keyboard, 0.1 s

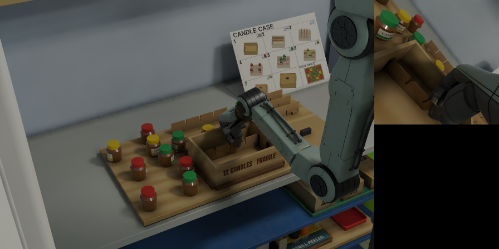R 119 963 1393, 18 97 13, -50 -2 87, 2, tips 19 45 149, 31 67 150, 8 66 150, -13 51 67. Base. Camera 1860, -2 54 84, 100 5 0

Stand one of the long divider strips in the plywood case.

> r9 z10 index 0 1 0 middle 0 1 0 ring 0 -2 5
